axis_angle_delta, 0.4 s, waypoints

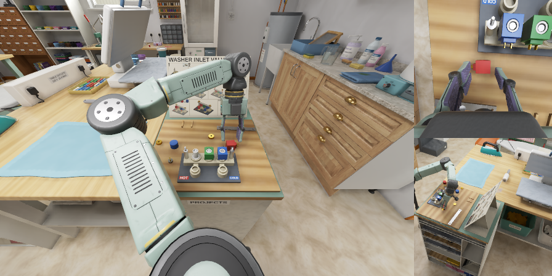R 642 -96 71, -27 -2 -96, -5 100 -1, 50. Base. Head 0 43. Camera 239 0 435, 73 0 -68, 0 -100 0

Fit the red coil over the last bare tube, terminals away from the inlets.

position: 0.0 -0.1 -1.2; rotation: 0.00 1.00 0.00 4.5
base: 0.0 0.0 0.0
head: -0.1 0.0
